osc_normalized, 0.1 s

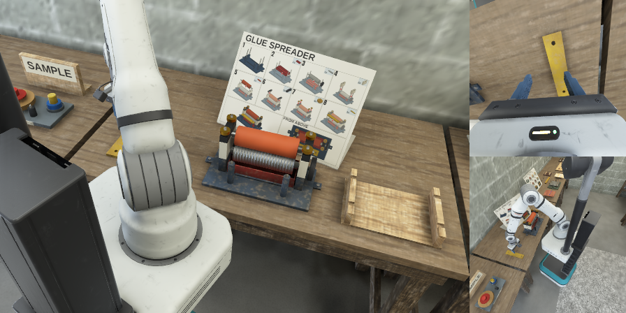R 330 371 79, 0 0 -100, -14 99 0, 66. Base. Camera -274 -363 794, 63 39 -67, 56 -82 6

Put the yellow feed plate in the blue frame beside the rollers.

[-0.016, 0.044, -0.067, 0.008, -0.006, 0.068, -0.20, 0.000, 0.000, 0.000]
